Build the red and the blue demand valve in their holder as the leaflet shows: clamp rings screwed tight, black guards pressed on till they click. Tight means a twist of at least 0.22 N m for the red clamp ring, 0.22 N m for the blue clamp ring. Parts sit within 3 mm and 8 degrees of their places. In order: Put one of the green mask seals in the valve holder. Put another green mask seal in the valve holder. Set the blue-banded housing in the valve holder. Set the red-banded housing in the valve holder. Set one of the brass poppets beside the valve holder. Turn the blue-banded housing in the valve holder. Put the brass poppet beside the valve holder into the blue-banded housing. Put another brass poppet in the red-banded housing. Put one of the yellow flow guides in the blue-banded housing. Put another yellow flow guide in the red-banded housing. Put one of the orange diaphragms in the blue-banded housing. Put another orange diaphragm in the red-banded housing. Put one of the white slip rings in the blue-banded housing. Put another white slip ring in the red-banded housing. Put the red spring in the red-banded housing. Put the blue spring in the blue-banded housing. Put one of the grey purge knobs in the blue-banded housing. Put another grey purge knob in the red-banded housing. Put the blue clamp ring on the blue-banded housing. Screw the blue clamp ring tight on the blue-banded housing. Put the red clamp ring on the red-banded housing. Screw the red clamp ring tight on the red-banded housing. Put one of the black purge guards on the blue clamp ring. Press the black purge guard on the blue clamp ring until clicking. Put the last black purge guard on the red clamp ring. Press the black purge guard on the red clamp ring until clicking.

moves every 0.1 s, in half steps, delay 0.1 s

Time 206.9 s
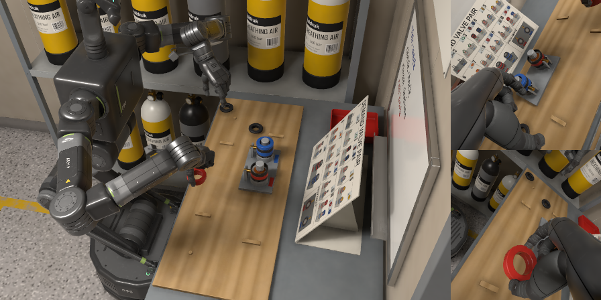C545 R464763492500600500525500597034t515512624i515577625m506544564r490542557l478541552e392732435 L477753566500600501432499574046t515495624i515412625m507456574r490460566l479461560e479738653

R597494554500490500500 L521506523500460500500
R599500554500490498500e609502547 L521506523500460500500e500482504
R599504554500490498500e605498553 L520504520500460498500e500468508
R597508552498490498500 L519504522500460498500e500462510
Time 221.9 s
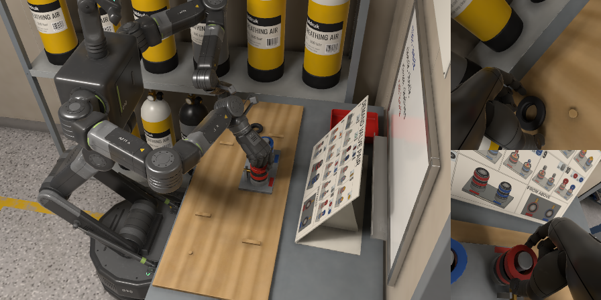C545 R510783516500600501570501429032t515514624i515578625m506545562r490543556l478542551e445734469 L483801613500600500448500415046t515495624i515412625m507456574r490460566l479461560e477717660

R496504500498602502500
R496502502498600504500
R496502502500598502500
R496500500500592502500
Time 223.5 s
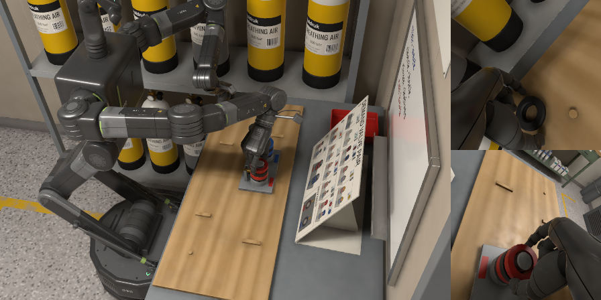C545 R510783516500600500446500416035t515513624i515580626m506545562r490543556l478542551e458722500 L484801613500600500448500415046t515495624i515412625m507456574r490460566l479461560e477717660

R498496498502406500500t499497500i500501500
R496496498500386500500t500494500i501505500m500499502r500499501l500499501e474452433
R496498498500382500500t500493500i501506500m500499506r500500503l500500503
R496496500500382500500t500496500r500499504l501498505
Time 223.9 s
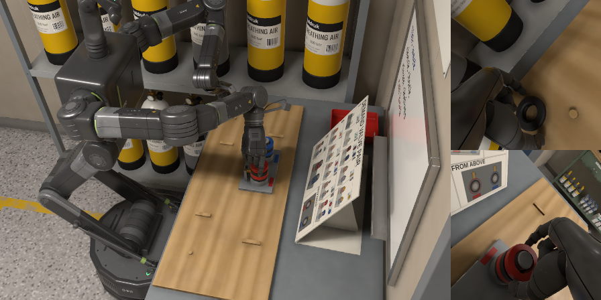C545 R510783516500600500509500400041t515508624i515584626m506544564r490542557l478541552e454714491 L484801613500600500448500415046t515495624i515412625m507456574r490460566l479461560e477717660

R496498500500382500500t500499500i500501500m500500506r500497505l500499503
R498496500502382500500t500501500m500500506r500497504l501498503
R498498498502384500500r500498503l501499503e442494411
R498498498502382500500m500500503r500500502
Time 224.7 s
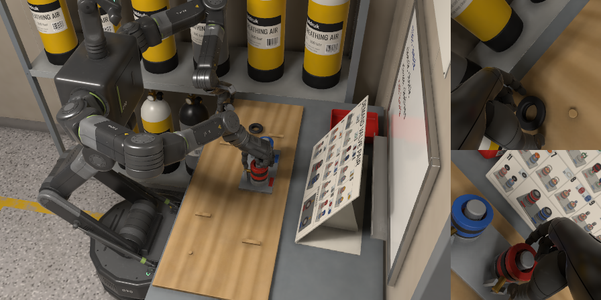C545 R510783517499600499600501510044t515506624i515587626m506544574r490539565l478539559e435710459 L483801613500600500448500415046t515495624i515412625m507456574r490460566l479461560e477717660

R502496498502426500500
R502496500502430500500
R500496500500430500500
R500498500500426500500e504578494
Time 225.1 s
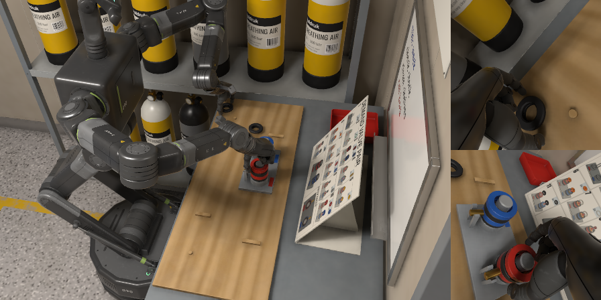C545 R510783516499600499582501557044t515506624i515587626m506544574r490540566l479539559e432714455 L483801613500600500448500415046t515495624i515412625m507456574r490460566l479461560e477717660

R500498500502418498500e516600506
R498500498502412500500e525602525
R498498498500400500500
R498498500500392500500
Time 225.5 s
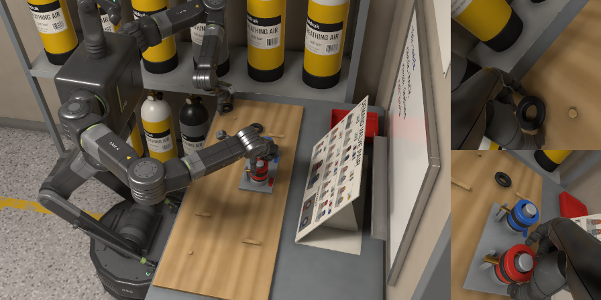C545 R510783516499600500538501593044t515506624i515587626m506544574r490540566l479539559e434731457 L483801613500600500448500415046t515495624i515412625m507456574r490460566l479461560e477717660

R498496504500406498500
R498496504500432500500
R498496500500464500500
R498496500500486500500
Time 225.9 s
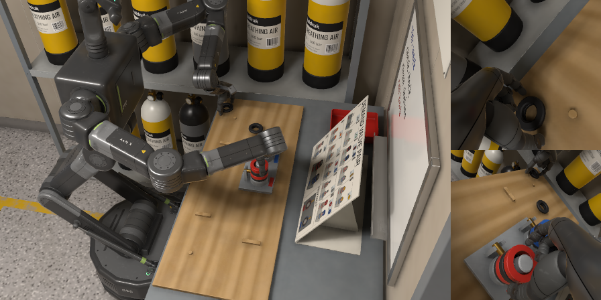C545 R510782517500600500481500598044t515506624i515587626m506544574r490540566l479539559e445735469 L484801613500600500448500415046t515495624i515412625m507456574r490460566l479461560e477717660

hold
hold
R498500498498500500500
Rt500505500i500495500
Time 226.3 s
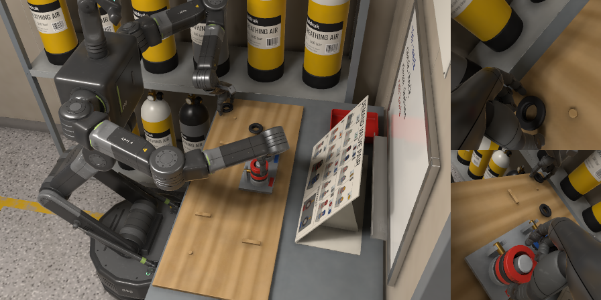C545 R510782517500600500479500598044t515506624i515587626m506544574r490540566l479539559e446735471 L483801613500600500448500415046t515495624i515412625m507456574r490460566l479461560e477717660

R498498500t500511500i500490500
R498496500500504500500t500503500i500498500
R498498500500506500500t500508500i500494500m500500498r500500498l500500499
R496498500500512498500t501512499i501489499m500500497r500500497l501500497
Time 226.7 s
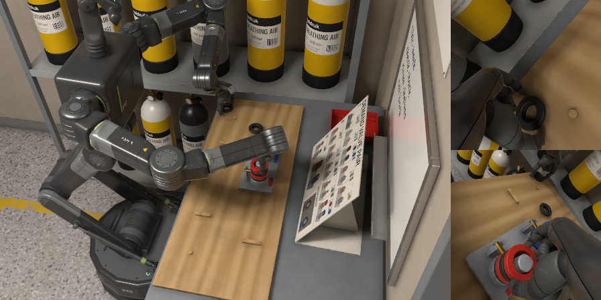C545 R510782516500600500480500598035t515512624i515581626m506544574r490540566l479539559e446735471 L484801613500600500448500415046t515495624i515412625m507456574r490460566l479461560e477717660

R498498500500524498500t501514498i501487498m500500497r500500497
R498500500500546500500t501516498i501486498m500500497r500500497l501501497
R498500498500574500500i501486498m500500497r500500497
R498500498500592500500m500500497r500500497l500500498
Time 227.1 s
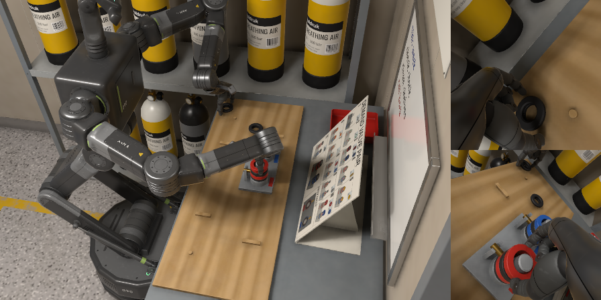C545 R510783516500600499503501600031t515515624i516578625m506544570r490540562l479540556e443736467 L483801613500600500448500415046t515495624i515412625m507456574r490460566l479461560e477717660

R498502498500598500500m500500497r500500497l500500498
R498502498500600500500
R498502500500600500500t502515498m500500497r500501497l500501498
R498502500500602500500
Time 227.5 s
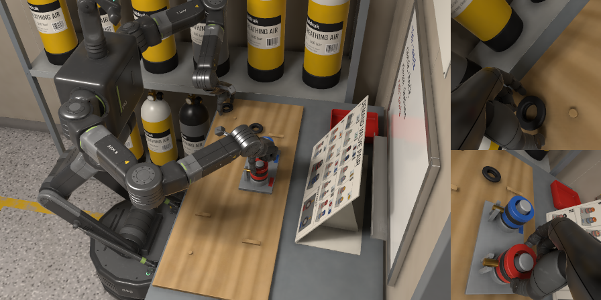C545 R510783516499600499565501576031t514515624i516578625m506544566r490540559l479540553e433734455 L483801613500600500448500415046t515495624i515412625m507456574r490460566l479461560e476717660

R498502500500600500500m500500497l500501498
R498502500500600498500m500501498r499501499
R498502498498600500500
R500502498498602500500
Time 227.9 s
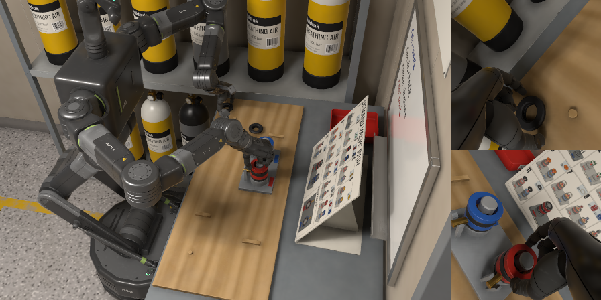C545 R510783516500600501598500518031t514515624i516578625m506545563r490542557l478541551e431730453 L483801613500600500448500415046t515495624i515412625m507456574r490460566l479461560e477717660

R500502498498604500500r500501499l500501500
R500502498498602500500
R498502498498602502500
R498502498498602502500
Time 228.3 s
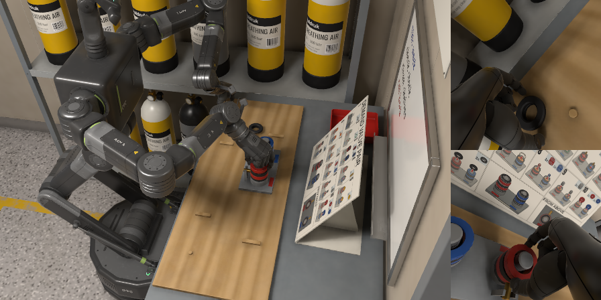C545 R510783516500600501587500451032t514515624i516578625m506545563r490542556l478542551e440731462 L483801613500600500448500415046t515495624i515412625m507456574r490460566l479461560e477717660

R498500498498602502500
R498500498498602502500
R496502498498602504500
R496502498498602504500
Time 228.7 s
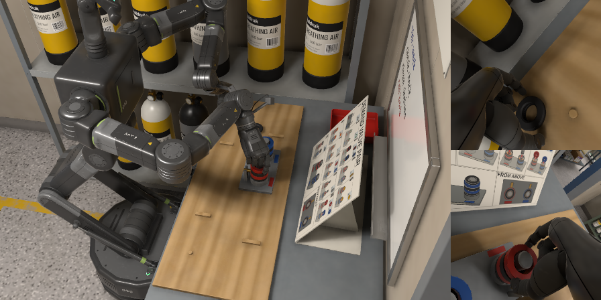C545 R511783516501600501535501406032t514515624i515578625m506545563r490542556l478542551e449735477 L484801613500600500448500415046t515495624i515412625m507456574r490460566l479461560e477717660

R494502498498600504500
R496500498498602502500t504516498r500501500
R496500498498602502500
R496498498500586502500
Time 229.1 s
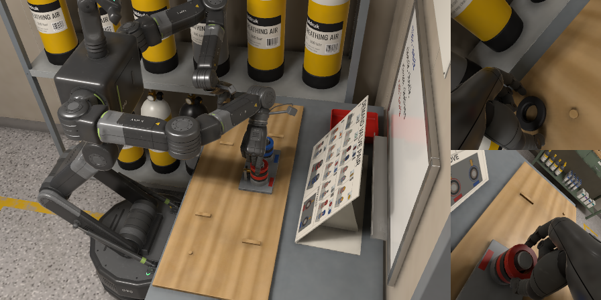C545 R510783516500600500467500406032t514515624i515578625m506545563r490543556l478542551e456727492 L483801613500600500448500415046t515495624i515412625m507456574r490460566l479461560e477717660

R496498498500568500500
R496500498500542500500
R496500498500524502500
hold
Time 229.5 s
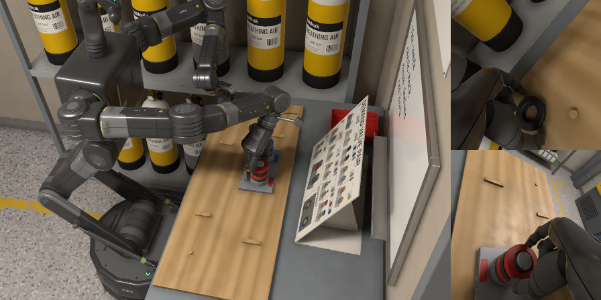C545 R510783516501600500432500427032t515515624i515578625m506545563r490543556l478542551e458723502 L484801613500600500448500415046t515495624i515412625m507456574r490460566l479461560e477717659

hold
hold
R496498498t501509499i500492499
R496498498502496500500t500502500i500499500
R496500500502488500500t500499500i500501500e500480500
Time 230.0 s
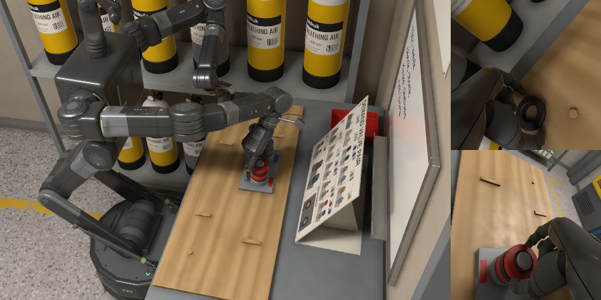C545 R510783516500600500430500428032t515514624i515578625m506545563r490543556l478542551e458723503 L483801613500600500448500415046t515495624i515412625m507456574r490460566l479461560e477717659

R496498500500474500500t500499500i500501500
R496496498500442502500t500498500i500502500e493464478
R496496498500412502500t500498500i501502500
R496496498500394500500t500493500i500507500m500499503r500498502l500499502e479452443
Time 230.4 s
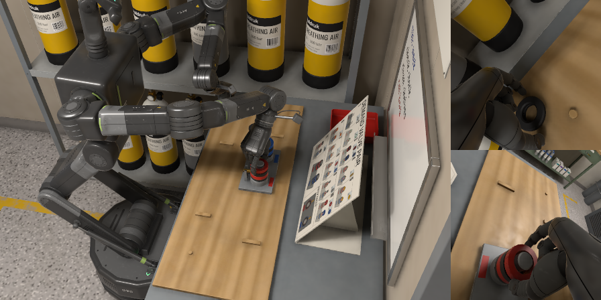C545 R510783516500600500453500412036t515512624i515581625m506545563r490543556l478542551e457718500 L484801613500600500448500415046t515495624i515412625m507456574r490460566l479461560e477717660

R496498498500390500500m500499506r500498504l500499503
R498496500500390500500m500500506r500497504l501498505
R498498500500388500500t500499500i500501500m500500506r500499505l500499503
R498496500502390500500t500501500m500500505r500500504l500500503
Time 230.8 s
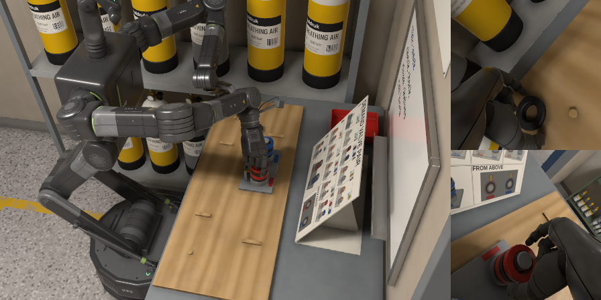C545 R510783516500600500527500404045t515506624i515587625m506544569r490540561l478540555e453710488 L483801613500600500448500415046t515495624i515412625m507456574r490460566l479461560e477717660

R496498500502390500500m500499504r500501503l500500502e452482417
R498496500502390500500r500500502
R498498498500390500500r500500502l501500501e444494421
R496500498500388500500m500500501l501500501
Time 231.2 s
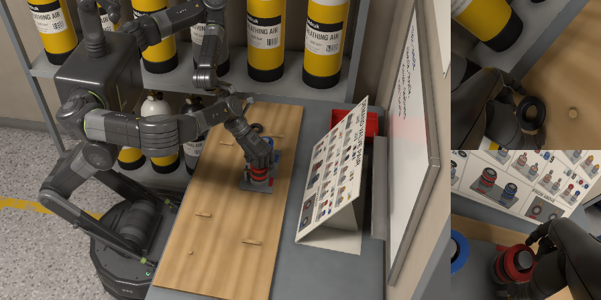C545 R510783516499600500587501450044t515506624i515587625m506543574r490540565l478540558e444706472 L483801613500600500448500415046t515495624i515412625m507456574r490460566l479461560e476717659

R498498498502392500500r500500501
R500494498504406498500l500499501e457508451
R500496498502420498500
R500496498502430500500
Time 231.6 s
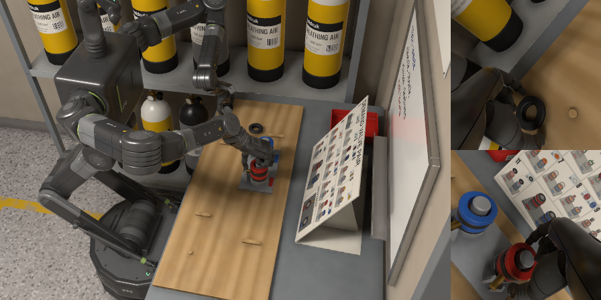C545 R510783516499600499598501519044t515507624i515587625m506543574r490540566l479539559e434707459 L483801613500600500448500415046t515495624i515412625m507456574r490460566l479461560e477717660

R500498500502434500500
R502496500502434498500e492552480
R500498500502434498500e498578482
R498500498500428500500e504596490
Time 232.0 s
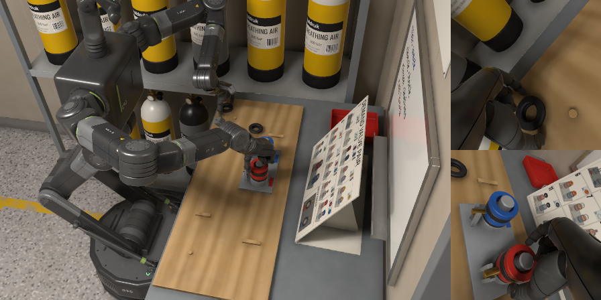C545 R510782516500600500579500561044t515507624i515587625m506543574r490540566l478539559e432712456 L483801613500600500448500415046t515495624i515412625m507456574r490460566l479461560e477717659

R498498498500420500500e520602510
R498498500500410500500e533590531
R498498500500400500500
R498498500500396500500
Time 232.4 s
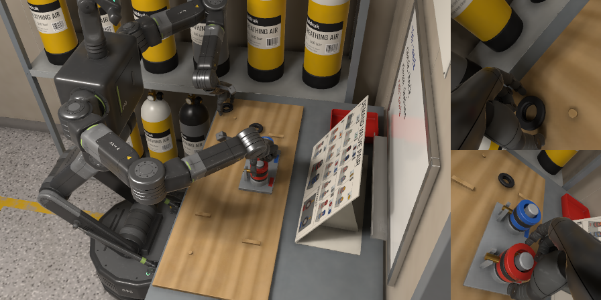C545 R510783516499600500535500594044t515507624i515587625m506543574r490540566l478539559e435731457 L483801613500600500448500415046t515495624i515412625m507456574r490460566l479461560e477717660

R498496502500412498500
R498496502500436498500
R498496500498466500500
R498496500498486500500
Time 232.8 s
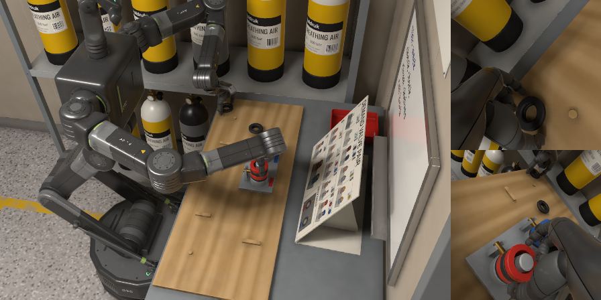C545 R510783516500600500481500598044t515507624i515587625m506543574r490540566l478539559e444735469 L484801613500600500448500415046t515495624i515412625m507456574r490460566l479461560e477717660

hold
R498498498500500500500
hold
R498498500
